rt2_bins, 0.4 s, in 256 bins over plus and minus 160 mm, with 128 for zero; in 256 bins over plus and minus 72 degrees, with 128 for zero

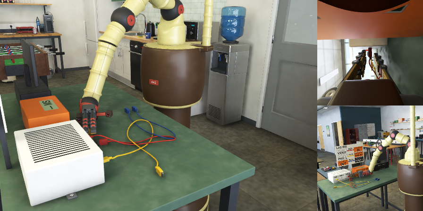R 813 170 47, 66 75 -5, -2 -5 -100, 27. Base. Camera 1374 848 457, -77 -54 -33, -57 82 1

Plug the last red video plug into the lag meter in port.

0 115 111 133 128 129 129 203 128 128 128
